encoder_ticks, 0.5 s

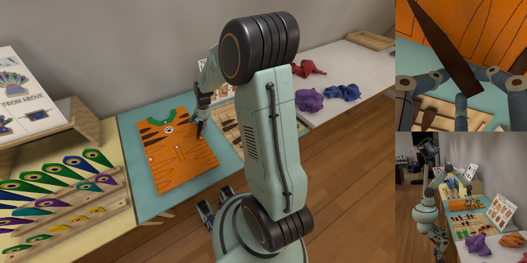R joints 9 26 107 3 37 -1, 449 -72 75, 0 0 -100, 99 -16 0, 38, tips 0 -26 146, 25 15 147, -23 13 146. Torso joints 216. Base. Head -28 55. Camera 39 176 692, 50 -27 -82, -47 -88 0
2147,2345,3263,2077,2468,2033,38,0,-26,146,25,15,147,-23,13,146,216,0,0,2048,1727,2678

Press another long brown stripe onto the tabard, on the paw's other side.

2091,2389,3200,2065,2485,2546,23,0,-23,145,20,11,145,-20,13,145,216,0,0,2048,1728,2678
